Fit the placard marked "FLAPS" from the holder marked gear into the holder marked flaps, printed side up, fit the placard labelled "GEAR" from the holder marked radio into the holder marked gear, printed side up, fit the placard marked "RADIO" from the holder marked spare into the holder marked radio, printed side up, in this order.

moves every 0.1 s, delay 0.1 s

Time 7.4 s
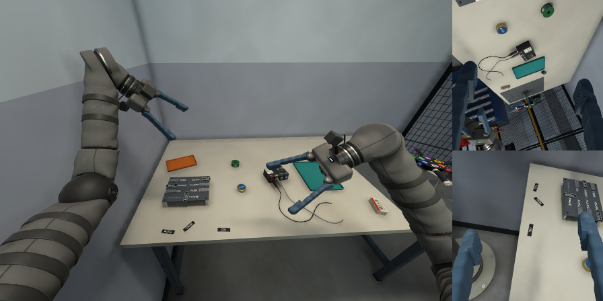C534 R538586328416554494475473593124e632605282 L460562384563574524517457589124e425573309

hold
R499502504 L501493500502500501500
R497505510499501501500 L503482501506501502500
R493510522497501502500 L505467502511501503500
R489516534495502504460 L507457502514501504500
R484521547494502504460e479509525 L508450501516501505500
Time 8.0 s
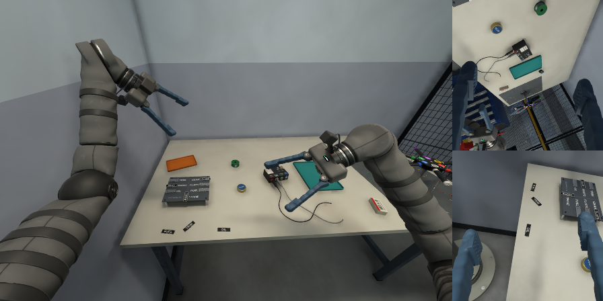C534 R537588332416553493476474594118e631605283 L461556384562573529519451585124e426571309

R479526558492503503460e471509533 L508447499517501505500
R473528564492503501460e465505542 L508449498517501505500
R467530566491503498460e460501547 L508454497515501504500
R461530565492503496472e456496550 L506466498511501503500
R456529562493503493500e452492550 L504480498507501502500
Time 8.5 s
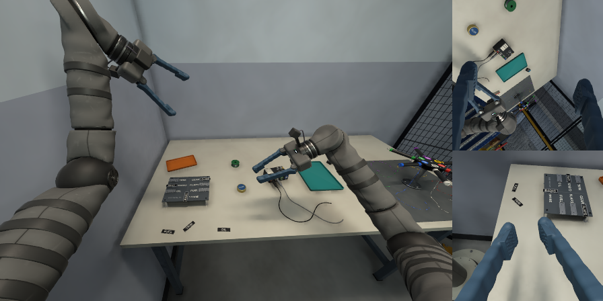C534 R527599355414550489479485597023e619608297 L464536384557569544524435572124e428562311

R451528559494503491500e448488549
R448528556496503490500e445485547
R444529552497504489500e441483544
R441529548497504487500e438481540
R438530544498505486500
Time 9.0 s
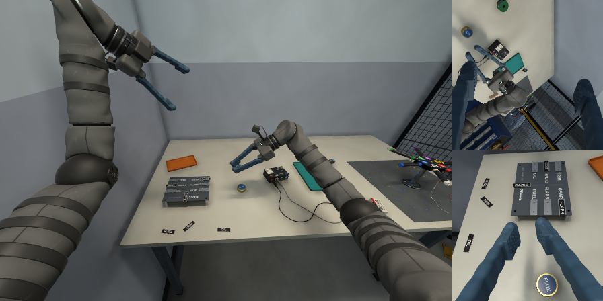C534 R507610378420559487481496598021e598603317 L465533383556568546525432569124e429560311

R436531539499505485500
R437532534500506485500
R439533529501506485500
R446531524502507486500
R455529518503506488500
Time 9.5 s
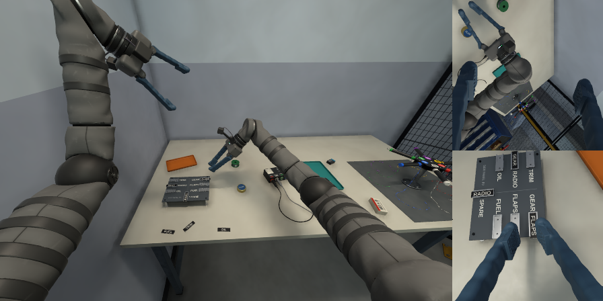C534 R481624393433573489486502599021e570593329 L464533383556568546525432569124e429560311

R466524513503506490500
R476518509503505493500 L500500500
R485511506
R493506504501502498500
R497502502
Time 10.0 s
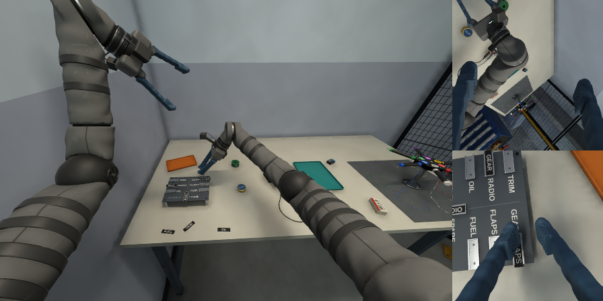C534 R470632397441581495493500600021e554589331 L464533383557568546525432569124e429560311

hold
hold
R500501499
R499507497500501500500
R499514495
R499516495
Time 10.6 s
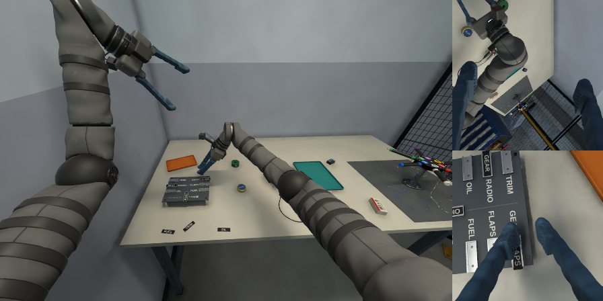C534 R469633397441581496493500600021e553589331 L464533383557568546525432569124e429560311

R500514497
R500512499
R500509500
R501507500
R503504500
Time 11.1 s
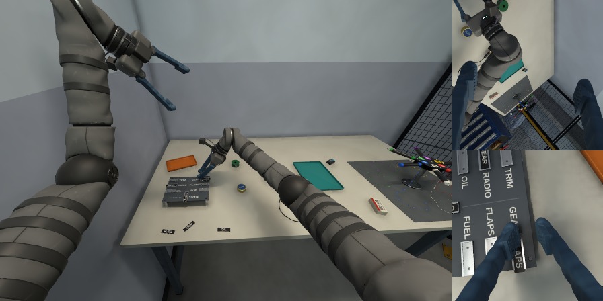C534 R469638396441581496494500600021e554593329 L464533383557568546525432569124e429560311

R507503500e504506498
R512503500
R515503500
R516503501
R516503501
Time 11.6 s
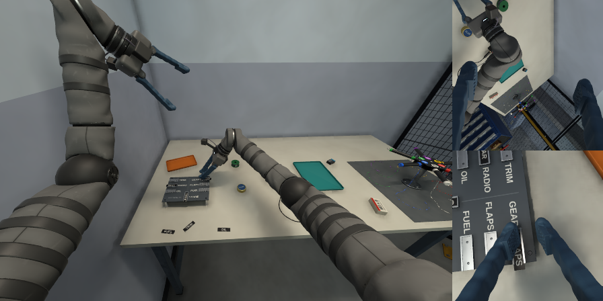C534 R472636397441581497495500600021e555592329 L464531385557568546526432569124e428558313

R515502501
R513499501
R511496499
R514496493
R519497487
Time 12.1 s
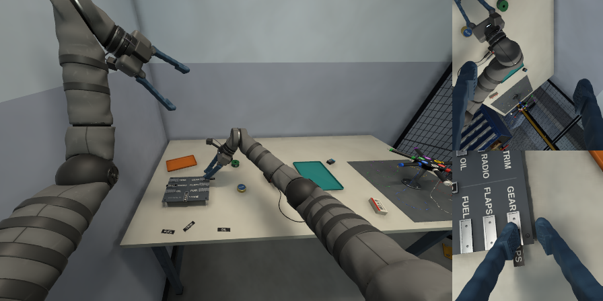C534 R477638396441581496494500600021e560595329 L464533383557568546525432569124e429560311

R518503487
R512507491500500500500
R505509495
R501510498
hold
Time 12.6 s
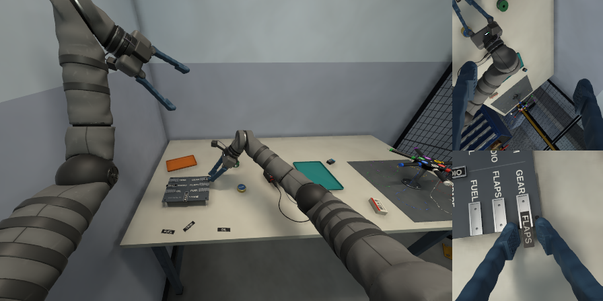C534 R483639393441581497494500600021e568599327 L464533383557568546525432569124e429560311

hold
hold
R500501500
hold
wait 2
R500500500500500500491
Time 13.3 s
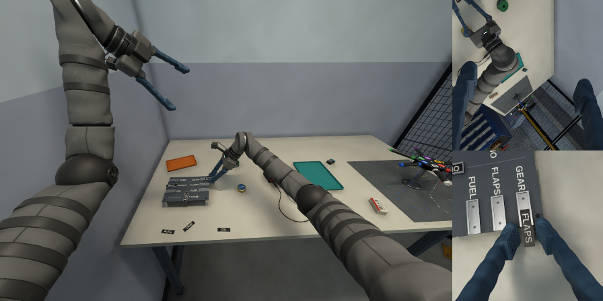C534 R483641392441581497494500600021e568599327 L464533383557568546525432569124e429560311

hold
hold
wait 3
R501500500
R504500500
R508500501
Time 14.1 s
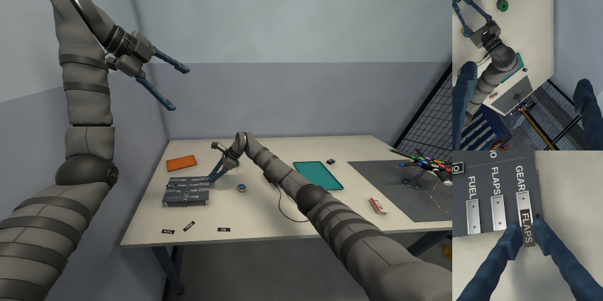C534 R483641392441581497494500600014e568599327 L464533383557568546525432569124e429560311

R511500501
R513500501
R514500500
R515500500500501500500
R513500497500503500500
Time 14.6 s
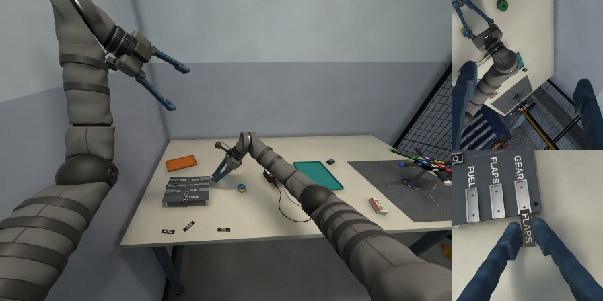C534 R487641393441581497494500600014e571599326 L464533383557568546525432569124e429560311

R511500492500507500500e517515489
R507500482500513500500
R504500475500517500500
R502499475500517500500
R499499480500514500500
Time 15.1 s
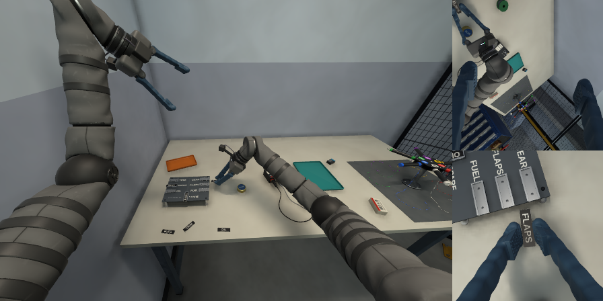C534 R491641387442581506509500600014e579606321 L464533383557568546525432569124e429560311

R498499487
hold
hold
hold
hold
R498500500
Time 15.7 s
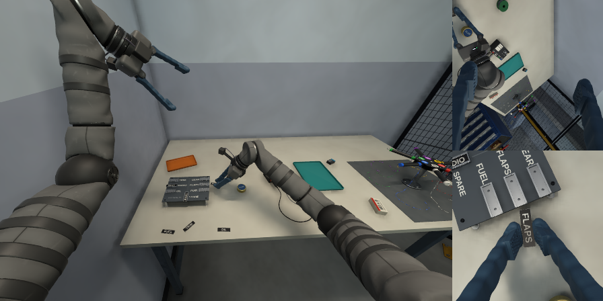C534 R491641383443581511519500598014e583611317 L464533383557568546525432569124e429560311

R495500501500499500500
R494500501
R495501500500498499500
R497502500
R498502499
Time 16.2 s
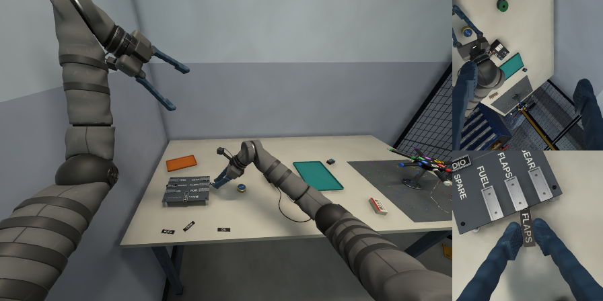C534 R489641383443581510517500599014e582610318 L464533383557568546525432569124e429560311

R499502498
R499501497
R498500498500496500500
R497500501500491500500
R496499504500484500500
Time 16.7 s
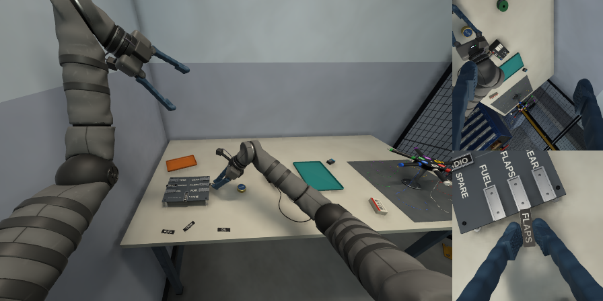C534 R489641382443582509515499599014e582610318 L464533383557568546525432569124e429560311

R495499506500480500500
R496499505500484500500
hold
hold
hold
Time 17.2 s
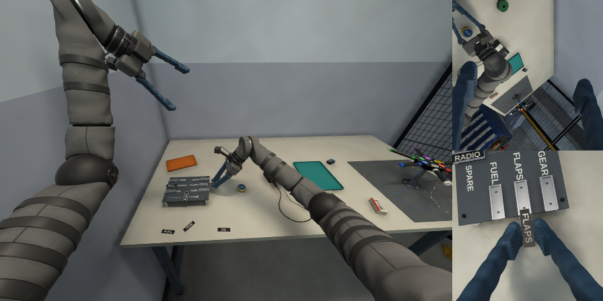C534 R487641384442582497495500600014e577604323 L464533383556568546525432569124e429560311

hold
R497500500500500499500
R494500500500500497500
R491500500
R491500499
R493500500500500499500
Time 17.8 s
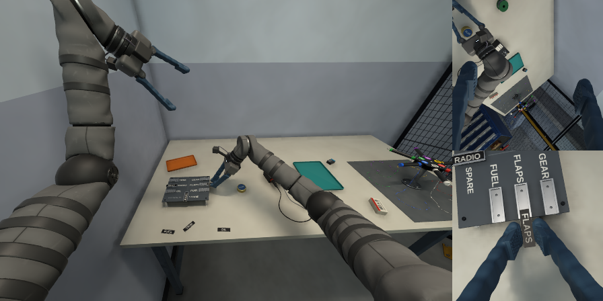C534 R485641384444583497494500600014e575603324 L464533383557568546525432569124e429560311

R496500500500500499507
hold
R499500500500500500500
hold
hold
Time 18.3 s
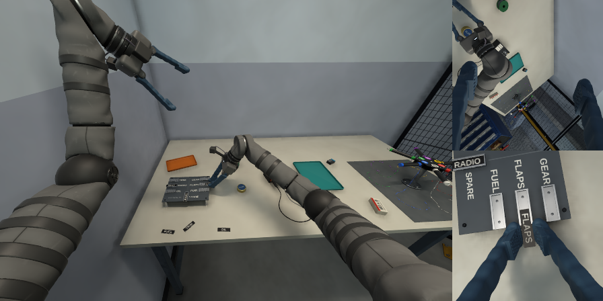C534 R484641384445583497494500600016e574602324 L464533383557568546525432569124e429560311

hold
R501501500
R509504500
R519507501e512506494
R526508501
R528507501
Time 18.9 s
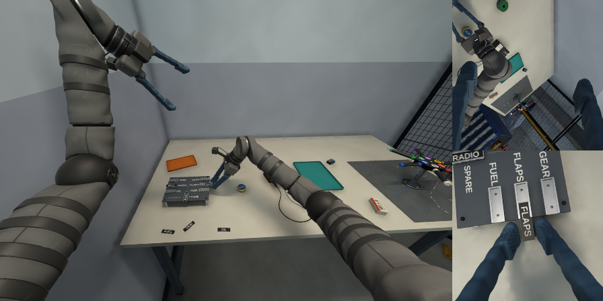C534 R487642384445583497494500600021e575603324 L464533383557568546525432569124e429560311

R521505496
R512502491
R504501488
R499501488
R493500492
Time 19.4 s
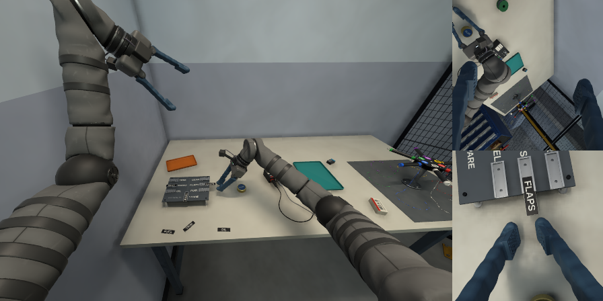C534 R493644382445583497494500600021e582605321 L464533383557568546525432569124e429560311

R487499495
R482499498
R482499499
R485499500
R489499499
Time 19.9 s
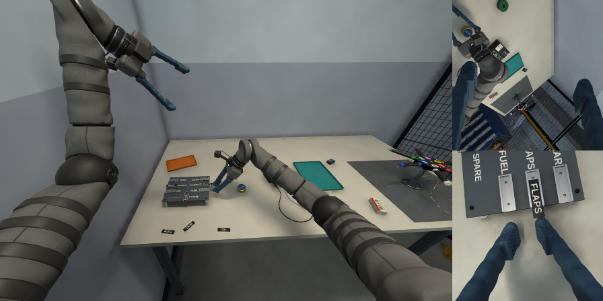C534 R488644380445583497494500600021e580606321 L464533383557568546525432569124e429560311

R493500499
R497500500
R502499500
R505498500
R506497500
hold
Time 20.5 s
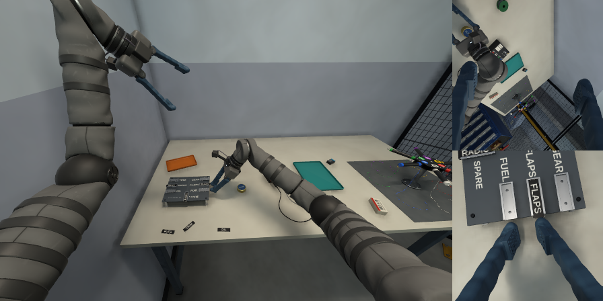C534 R486643380445583497494500600021e578605322 L464533383557568546525432569124e429560311

hold
R500500500
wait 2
R499492500500500501500
R498484500e499498502
R493478500500500502500
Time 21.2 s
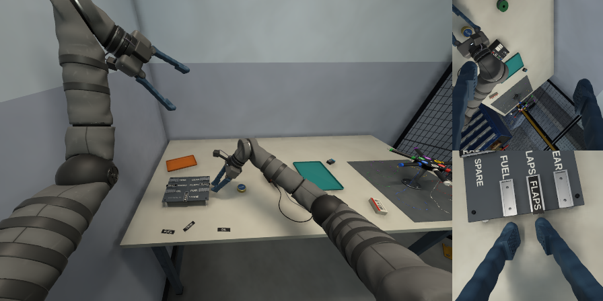C534 R487642380445583497494500600021e579605322 L464533383557568546525432569124e429560311

R485478499500500503500
R472483499500500504500
R459489498500500505500
R443495497500500506500
R431498497499500506500e449505502
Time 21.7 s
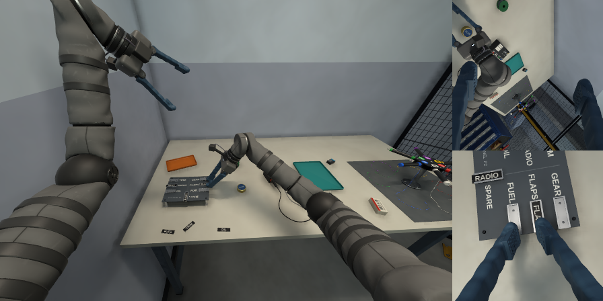C534 R480635379441581497494500600021e574604324 L464533383557568546525432569124e429560311

R425499496500500507500
R425499496500500507500
R434501497500501507500
R444502497500501506500
R459504498
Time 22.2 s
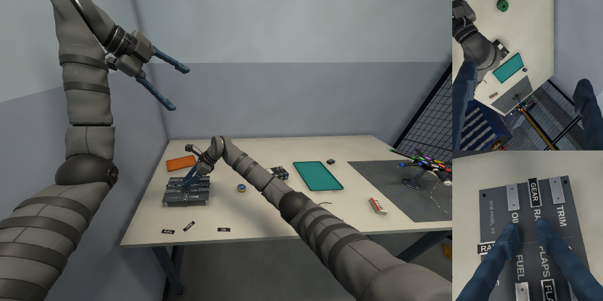C534 R451634378434575496494500600021e553604324 L464533383557568546525432569124e429560311

R472504499501500503500
R485503500
R493502500
hold
hold
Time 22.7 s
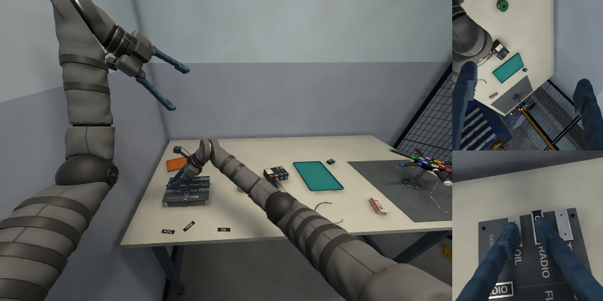C534 R440636377431572496494500600021e544604323 L464533383557568546525432569124e429560311

hold
R500503499
R499507499
R499509498
R499509499
R499506500
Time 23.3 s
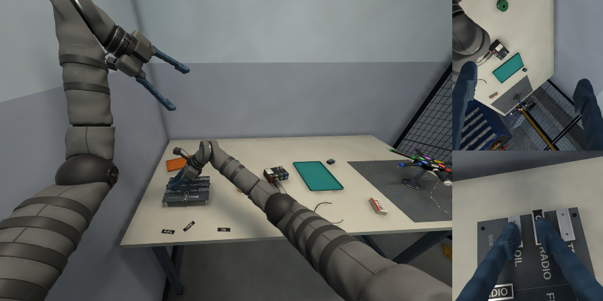C534 R439637377431572496494500600021e544605322 L464533383557568546525432569124e429560311

R497503500
R492503500
R486503499e485499497
R482503499
R480503498
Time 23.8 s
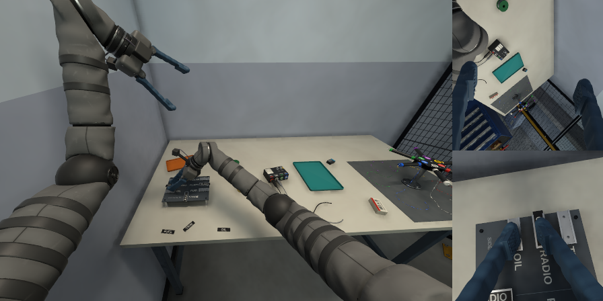C534 R437636379431572497495499600021e541602322 L464531385557568546526432569124e428558313

R480503498
R480503498
R485500499
R489497500
R491496508
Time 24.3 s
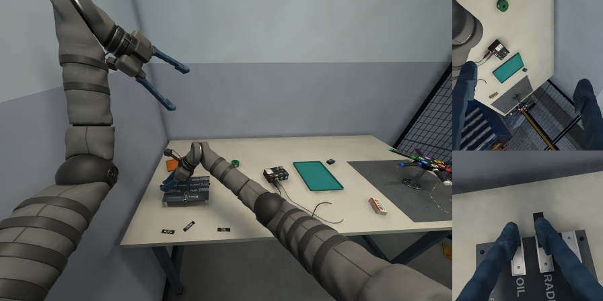C534 R430636378431572497495499600021e534600322 L464531385557568546526432569124e428558313

R490497514
R492501514
R495506510
R498509504
R499509502
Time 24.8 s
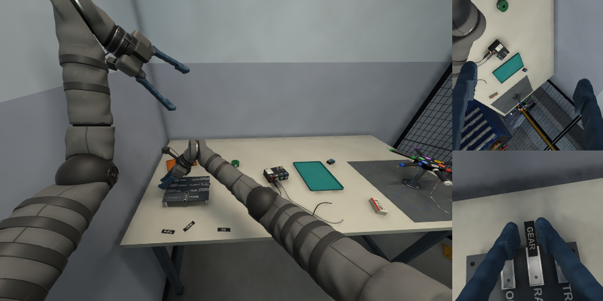C534 R427638380431572496494500600021e529597322 L464533383557568546525432569124e429560311

hold
R500504500
hold
hold
hold
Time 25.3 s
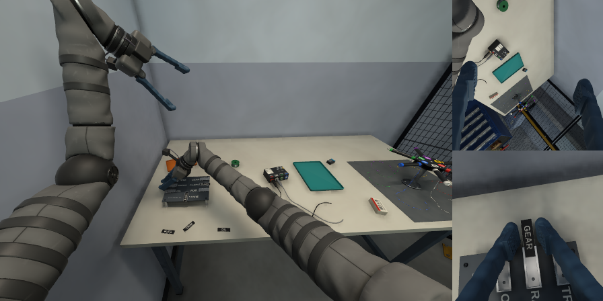C534 R427641380431572496494500600021e528597321 L464533383557568546525432569124e429560311

R500500500500500500492
hold
hold
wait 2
R500500500500500500497
hold
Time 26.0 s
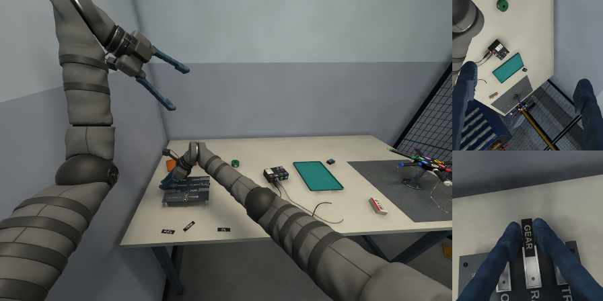C534 R427641380431572496494500600014e528597321 L464533383557568546525432569124e429560311

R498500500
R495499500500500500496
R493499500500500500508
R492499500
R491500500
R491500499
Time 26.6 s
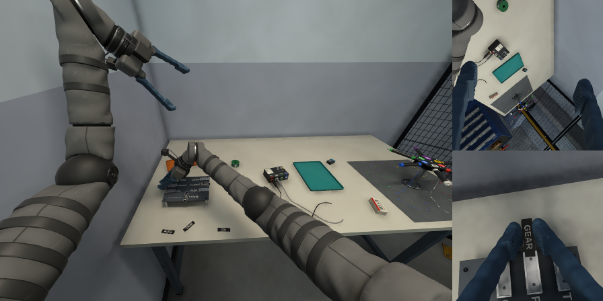C534 R425641380431572496494500600014e526596321 L464533383557568546525432569124e429560311

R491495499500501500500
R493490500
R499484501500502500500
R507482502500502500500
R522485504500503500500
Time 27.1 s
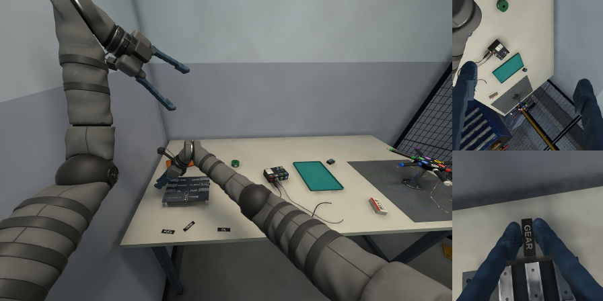C534 R422638380431572497495500600014e524593321 L464533383557568546525432569124e429560311

R536491506500504500500e537521505
R553496509499505500500e550527504
R566499511499506501500
R575499512499506500500
R578500512499506500500
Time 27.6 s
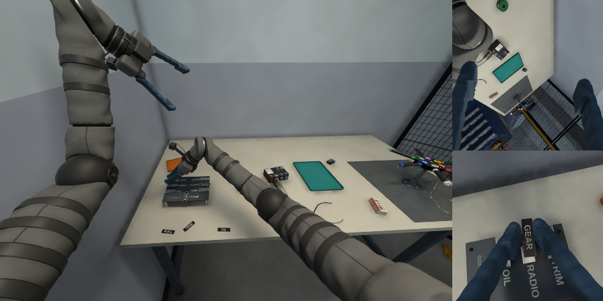C534 R437634383431572502502500600014e540601323 L464533383557568546525432569124e429560311

R579500512499506500500e564517496
R579500513499506500500e561514493
R576500513500506500500e556511491
R571500512500506500500e552507491
R560501510500505500500e543505491
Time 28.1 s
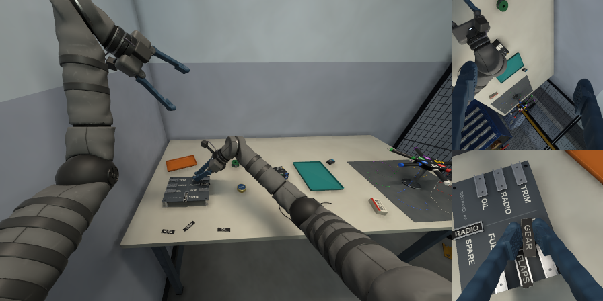C534 R469634388431572508511500599014e566608322 L464533383557568546525432569124e429560311

R549504508499504500500e533504491
R533510506499503500500
R520517503500503500500
R507518502
R499514501
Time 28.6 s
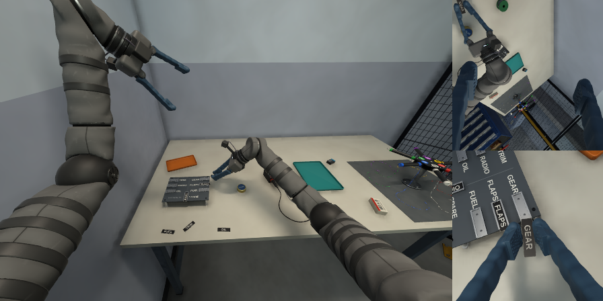C534 R488636392431572512517500599014e579611318 L464533383557568546525432569124e429560311

R496508500500501500500
hold
hold
hold
R497501501500498498500
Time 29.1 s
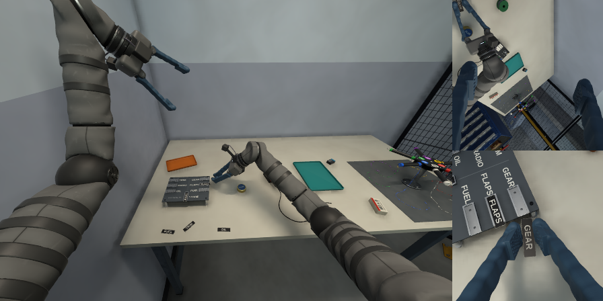C534 R487640392432572513519500598014e578613317 L464533383557568546525432569124e429560311

R494501502500496496500
R493501502500495496500
R494501501
R497501500
R498502499
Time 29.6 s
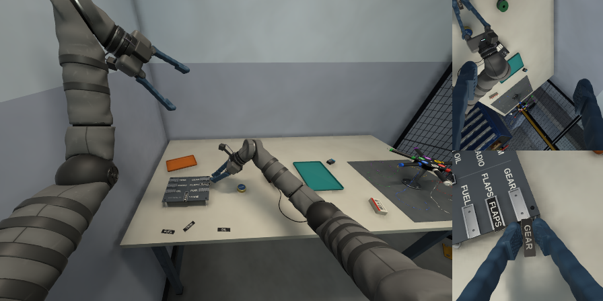C534 R485640392434574510514499599014e576610319 L464533383557568546525432569124e429560311

R499502498
R499502497500499500500
R499501498500495500500
R497500499500490500500
R496499502500484500500
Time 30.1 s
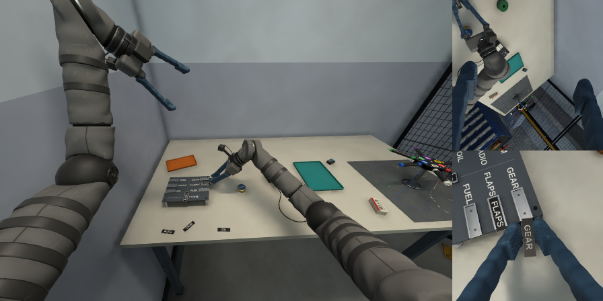C534 R485641392434574508511499599014e576610320 L464533383557568546525432569124e429560311

R495499503500481499500
R496499503500485499500
R498499502500491499500
hold
hold
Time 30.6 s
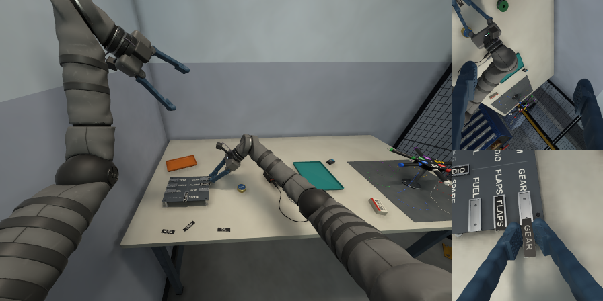C534 R483641392434575495491500600014e570602325 L464533383556568546525432569124e429560311

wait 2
R499500500
R498500500500501499500
R497500500
R497500500500501499510
R498500500500500499507
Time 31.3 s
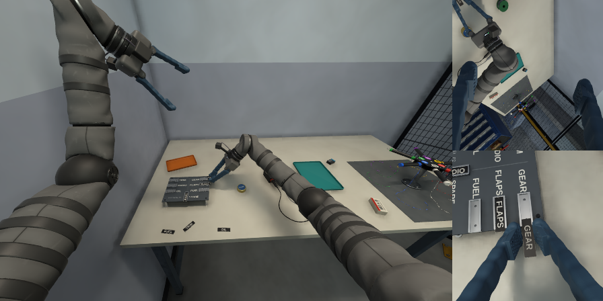C534 R483641392434575495492500600014e569601325 L464533383557568546525432569124e429560311

hold
hold
hold
hold
R501500500
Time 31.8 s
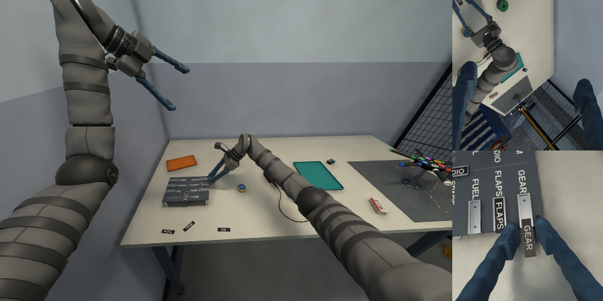C534 R482641392435576495492500600021e569601326 L464533383557568546525432569124e429560311

R508503500
R516507501
R523510501
R525510501
R525508501
R524504502e513503496
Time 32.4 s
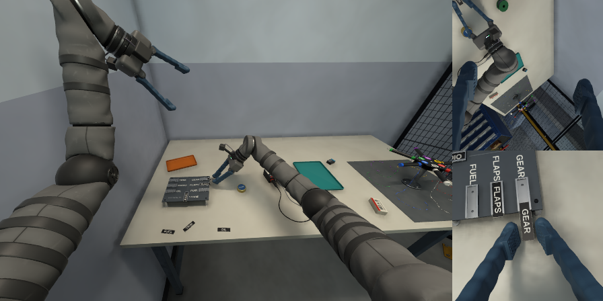C534 R488643393435576495492500600021e573602325 L464533383557568546525432569124e429560311

R517501506
R510500510
R503500512499500500500
R499500512
R494499508
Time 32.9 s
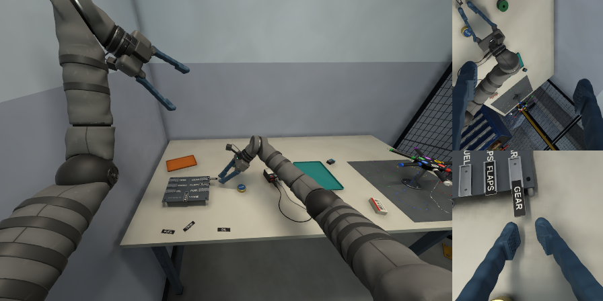C534 R495644395435576495492500600021e575601325 L464533383557568546525432569124e429560311

R489499504
R487498501
R486499500
R484500499
R483500499
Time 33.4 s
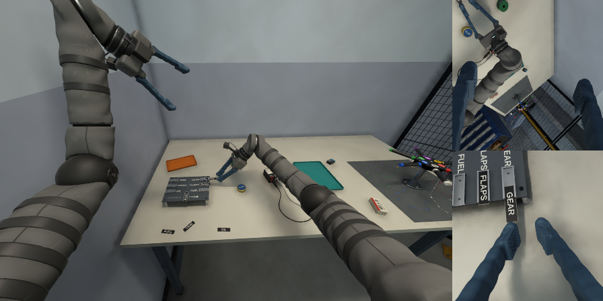C534 R491644397435576494492500600021e570599326 L464533383557568546525432569124e429560311

R484500499
R487500500
R490500500
R493500500
hold
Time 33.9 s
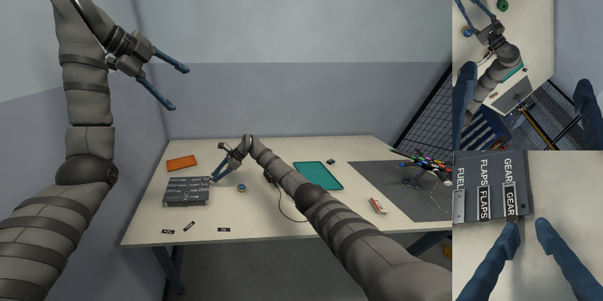C534 R485644397435576494492501600021e566599327 L464533383557568546525432569124e429560311

R498499500
R502498500
R505497500
R506497501
hold
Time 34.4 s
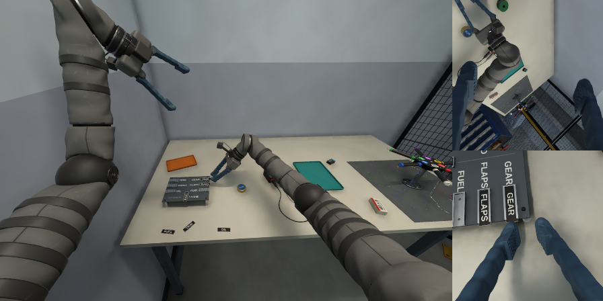C534 R485643397435576494492500600021e566599327 L464533383557568546525432569124e429560311

hold
R500500500
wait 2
R499495499497502500500
R499490498494505500500
R497482497488509499500
